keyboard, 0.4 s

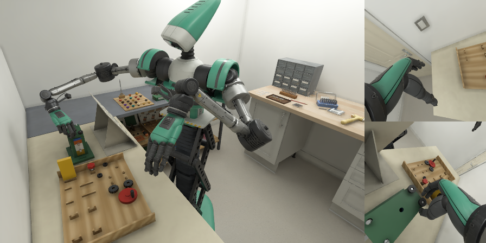R -590 600 934, 0 100 0, 83 0 -56, 34, tips 11 21 125, 24 70 125, 6 70 126, -10 40 66, -21 39 60. L -55 396 493, 0 100 0, 55 0 83, 96, tips 15 12 123, 21 -106 124, 4 -106 125, -13 -107 122, -28 -104 102. Base. Camera 1631, 1 48 88, 100 -2 0

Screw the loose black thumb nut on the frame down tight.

R> a1 w4 x2 thumb 2 3 0
